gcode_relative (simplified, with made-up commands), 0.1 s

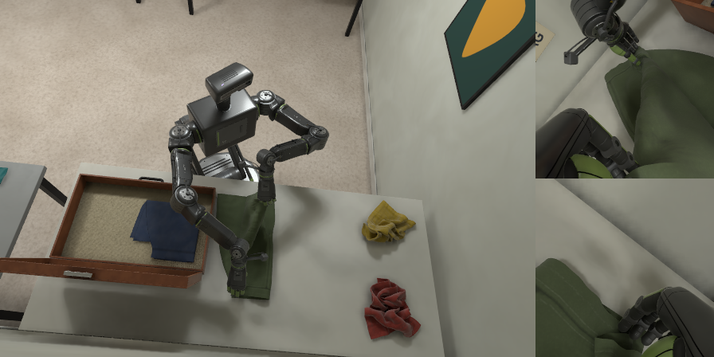R 699 -279 27, 3 3 -100, 82 -58 1, 50, tips 15 14 124, 21 79 125, 4 80 125, -13 80 122, -28 82 109. L 450 -26 159, 10 14 -99, -81 59 0, 0, tips 14 -36 125, 22 -52 126, 3 -51 126, -12 -47 122, -28 -49 109. Base. Camera 860 -417 1516, -33 30 -90, 52 85 10

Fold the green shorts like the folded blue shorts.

T1 G91 G1 X0.0 Y0.0 Z0.0 A0.0 B0.0 C0.0 S41.9
T1 M100 (thumb) 0.1 2.1 0.0
T1 M100 (index) 0.0 -1.4 0.0
T1 M100 (middle) 0.0 -1.0 0.0
T1 M100 (ring) 0.0 -1.1 0.0
T2 G91 G1 X0.0 Y0.0 Z0.0 A0.0 B0.0 C0.0 S0.0
